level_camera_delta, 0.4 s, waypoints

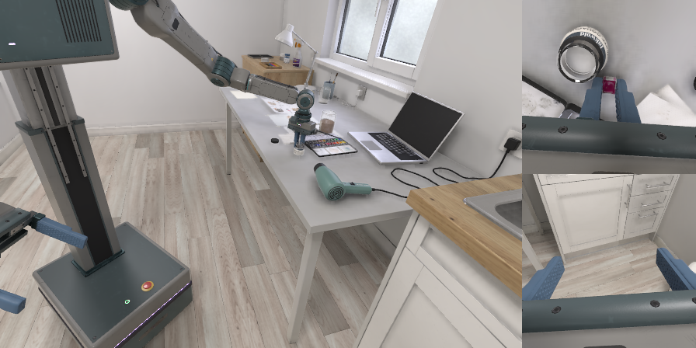R -278 328 260, 92 39 -10, -5 -13 -99, 110. L 199 513 1106, 0 100 0, -78 0 63, 15. Camera 528, 3 52 85, 100 -6 0

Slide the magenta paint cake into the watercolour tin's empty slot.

R500500500500500500500 L500494500500497500497
